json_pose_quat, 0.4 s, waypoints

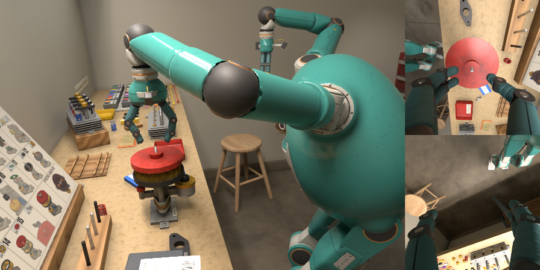R 247 -401 1081, 0 0 -100, 0 100 0, 126, tips 0 -75 146, 12 74 147, -12 74 147. L 463 324 1075, 0 -1 -100, 92 40 0, 51, tips 0 35 145, 12 -33 146, -12 -33 146. Base. Camera 125 1020 1374, 27 -89 -37, -96 -26 -6
{"right": {"position": [0.247, -0.401, 1.081], "rotation": [0.000, 0.001, 1.000, -0.001], "gripper": 0.126, "thumb": [0.000, -0.075, 0.146], "index": [0.012, 0.074, 0.147], "middle": [-0.012, 0.074, 0.147]}, "left": {"position": [0.463, 0.324, 1.075], "rotation": [0.002, 0.548, 0.836, -0.003], "gripper": 0.051, "thumb": [0.000, 0.035, 0.145], "index": [0.012, -0.033, 0.146], "middle": [-0.012, -0.033, 0.146]}, "base": [0.000, 0.000, 0.000]}

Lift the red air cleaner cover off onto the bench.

{"right": {"position": [0.247, -0.401, 1.082]}, "left": {"position": [0.462, 0.327, 1.038], "rotation": [0.000, 0.548, 0.836, -0.002], "gripper": 0.050, "index": [0.012, -0.034, 0.146], "middle": [-0.012, -0.034, 0.146]}}
